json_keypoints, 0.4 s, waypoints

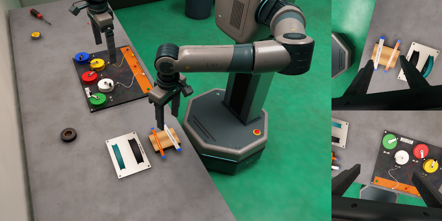R 735 -7 263, 0 0 -100, 0 -100 0, 128. L 666 339 165, 0 0 -100, 95 32 0, 65. Camera 1017 908 939, -35 -58 -74, -86 51 0
{"right": {"points": [735.0, -6.6, 382.7, 734.7, 67.2, 262.5, 734.8, -80.8, 262.8]}, "left": {"points": [666.5, 338.7, 285.2, 706.0, 352.5, 165.0, 625.9, 325.2, 165.4]}}

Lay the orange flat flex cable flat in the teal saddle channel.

{"right": {"points": [734.7, -7.0, 382.7, 734.5, 66.9, 262.6, 734.6, -81.1, 262.7]}, "left": {"points": [692.8, 310.8, 204.9, 734.2, 301.8, 85.0, 651.3, 318.7, 84.9]}}
